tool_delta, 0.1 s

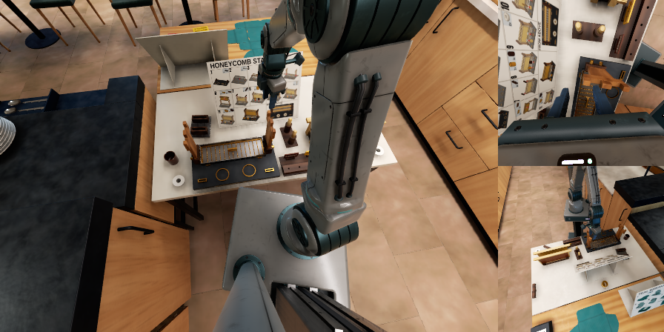R 74 531 503, 1 100 0, 41 0 -91, 42. Base. Head 8 66. Camera 1599, 0 91 41, 100 0 0

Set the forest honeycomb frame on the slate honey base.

R541532522500500500500 B500500500 E499499
